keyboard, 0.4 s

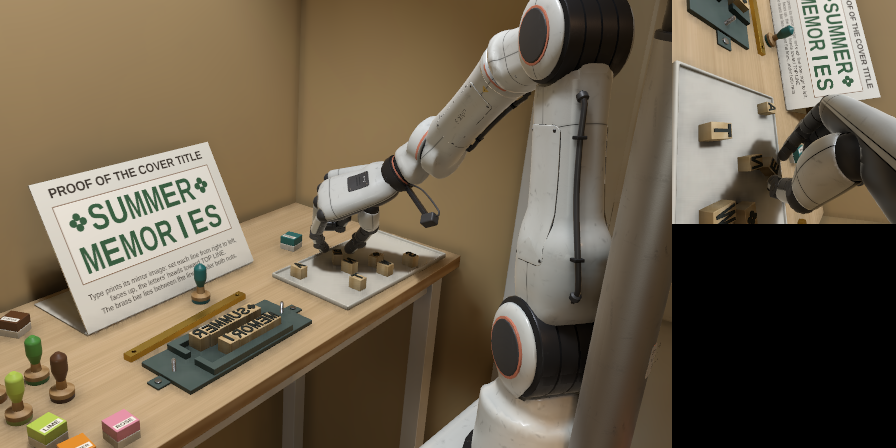R 28 532 1218, -9 87 49, -99 -5 -10, 13, tips 21 43 176, 22 91 178, 9 62 99, -14 58 87, -31 56 80. Base. Camera 571, 2 37 93, 100 -5 0

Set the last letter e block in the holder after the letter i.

> r20 k1 e4 z7 thumb 0 -7 1 index 0 7 0 middle 0 -1 4 ring 0 0 4 little 1 0 2
